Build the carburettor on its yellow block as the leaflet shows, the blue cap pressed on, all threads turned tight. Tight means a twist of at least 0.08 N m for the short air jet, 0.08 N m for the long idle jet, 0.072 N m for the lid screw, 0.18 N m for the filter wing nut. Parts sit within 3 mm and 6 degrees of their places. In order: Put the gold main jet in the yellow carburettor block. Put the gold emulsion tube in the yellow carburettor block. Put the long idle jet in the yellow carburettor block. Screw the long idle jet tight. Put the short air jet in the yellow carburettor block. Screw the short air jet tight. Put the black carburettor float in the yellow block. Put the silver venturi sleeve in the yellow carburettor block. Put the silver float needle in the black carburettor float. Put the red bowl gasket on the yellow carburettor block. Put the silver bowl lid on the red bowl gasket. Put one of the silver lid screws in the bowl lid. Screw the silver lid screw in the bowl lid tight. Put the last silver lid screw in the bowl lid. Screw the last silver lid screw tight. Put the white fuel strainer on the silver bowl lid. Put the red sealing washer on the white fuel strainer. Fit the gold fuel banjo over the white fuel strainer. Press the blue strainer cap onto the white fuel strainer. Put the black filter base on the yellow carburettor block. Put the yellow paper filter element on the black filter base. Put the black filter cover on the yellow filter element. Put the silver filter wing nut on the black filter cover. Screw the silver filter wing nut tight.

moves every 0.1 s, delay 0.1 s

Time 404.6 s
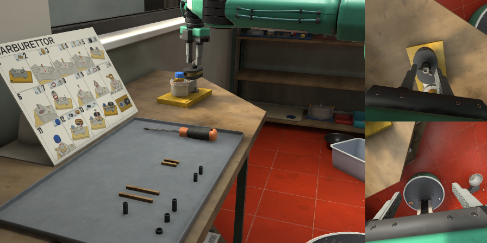C520 R580533594500600499560501580110e653491651 L508565603499600501578501437039e524510510

Re498504500 L501499499500449500500
L500499499500450500500
L501499499500450500500e502501503
L501499499500450500500
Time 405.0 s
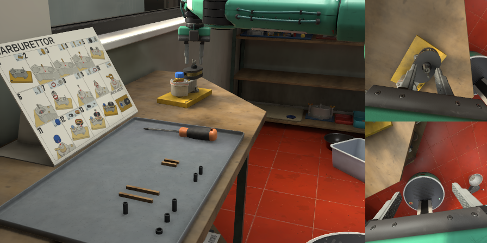C520 R580533594499600499560501580110e653491651 L508565603500600501600500510039e524510510

Re499502500 L501499499500449500500e502499503
L500499498500450500500
L500498499501450500500
L501499499501449500500e502500503
